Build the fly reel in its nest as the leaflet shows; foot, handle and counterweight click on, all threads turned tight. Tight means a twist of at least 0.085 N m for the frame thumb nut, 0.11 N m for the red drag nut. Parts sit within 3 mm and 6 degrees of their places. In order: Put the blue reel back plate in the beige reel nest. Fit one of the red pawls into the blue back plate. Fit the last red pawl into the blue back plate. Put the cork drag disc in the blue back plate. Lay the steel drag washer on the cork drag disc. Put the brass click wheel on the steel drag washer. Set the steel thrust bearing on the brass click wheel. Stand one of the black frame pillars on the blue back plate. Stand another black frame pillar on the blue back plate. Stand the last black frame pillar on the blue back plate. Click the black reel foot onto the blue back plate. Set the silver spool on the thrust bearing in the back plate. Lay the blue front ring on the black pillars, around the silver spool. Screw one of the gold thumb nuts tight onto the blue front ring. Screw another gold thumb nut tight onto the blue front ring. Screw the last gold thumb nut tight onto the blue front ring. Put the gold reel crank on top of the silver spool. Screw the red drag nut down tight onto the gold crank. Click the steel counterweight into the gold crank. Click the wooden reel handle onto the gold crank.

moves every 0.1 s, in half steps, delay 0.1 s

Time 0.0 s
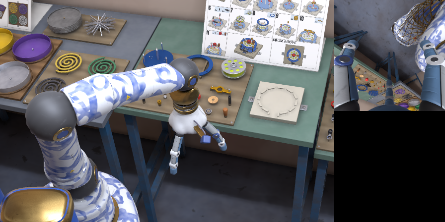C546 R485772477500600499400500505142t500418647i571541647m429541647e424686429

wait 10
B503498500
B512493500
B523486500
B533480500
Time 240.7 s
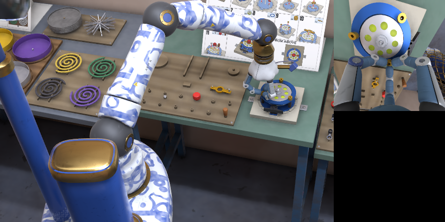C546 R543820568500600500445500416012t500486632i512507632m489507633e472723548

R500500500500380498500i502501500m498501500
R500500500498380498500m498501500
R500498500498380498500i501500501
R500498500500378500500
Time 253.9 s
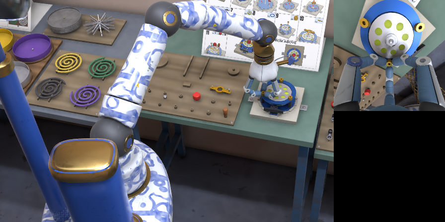C546 R543821568500600500484500401015t500484632i513508632m487508632e473721545

R500498500498380498500m499501500
R500500500500378500500i501501500
R500498500500380500500
R500500500500380500500
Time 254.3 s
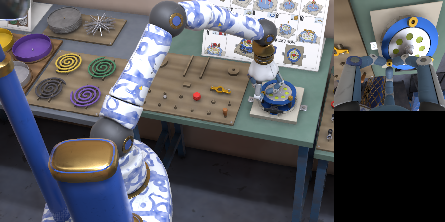C546 R543821568500600500565500424017t500483632i514508632m486509632e477718540

R500500500498380500500
R500500500498380500500m499500501
R500498500500380500500
R500498498500380500500
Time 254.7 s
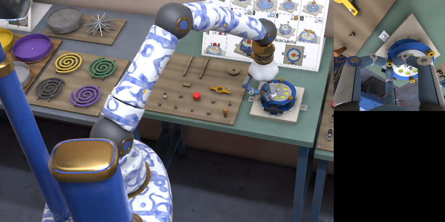C546 R542821568500600500600500500018t500483632i515509633m486509632e481716535

R500498498500380498500t500500501
R500500500498382498500
R500500500498382500500
R500500500498380500500
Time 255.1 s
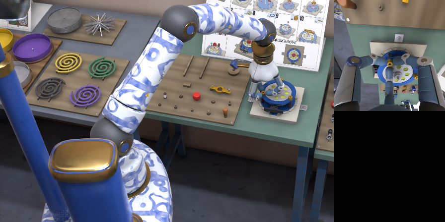C546 R542821568501600500564500577018t500483633i515509633m485509633e485714529

R500500500498380500500
R500500500498380500500
R500500500498380500500
R500500500498380500500
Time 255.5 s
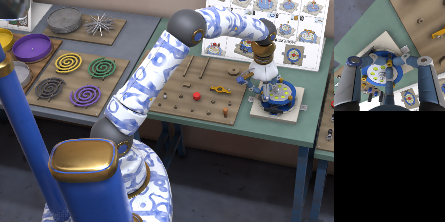C546 R542821568500600500483500599018t500483633i515509633m485509633e489714524

R498500500498380500500
R500500500500380500500
R500500500500380500500
R500500500498382500500
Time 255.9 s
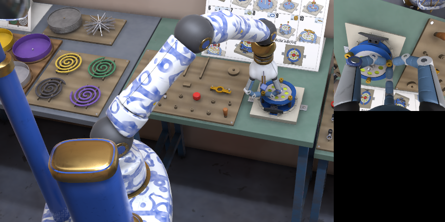C546 R542821568500600500414500550018t500483633i515509633m485509633e493715519

R500500500498380500500
R500500500498384500500t500503500i498498500m503498500
R500500500500404500500t500505500i496497500m505497500
R498498500500432500500t500505500
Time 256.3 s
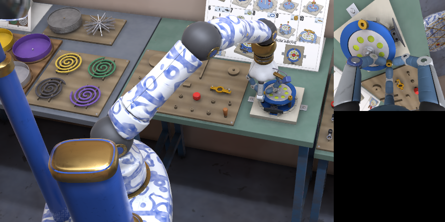C546 R542821568500600500405500469016t500485633i514508633m486508633e497717514

R500498500500462500500t500500499i496498500m505497500
Rt500499499i495498500m501500499
Rt500502499i498499499m503499498
Rt500505498i496498497m505497496
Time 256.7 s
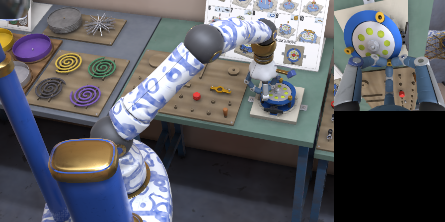C546 R542820568500600500415500447010t500486633i511506634m489506634e499717512

R500502500500504500500t500506497i495497495m507496495
R500502500500524500500i494497495m507496495
R498500500500550500500t500505497i493496495m508496494
R500500500502580500500t500506496i492496494m509495493
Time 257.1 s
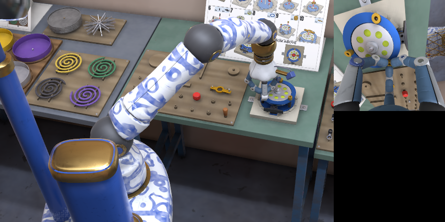C546 R542821568500600500409500458008t500488632i510506632m489506633e499717512

R500500500502602500500t500507496i490495493m510494492
R500500500502614500500t500508495i489494492m511494491
R500500500500616500500i488494491m513493490
R500500500500618500500
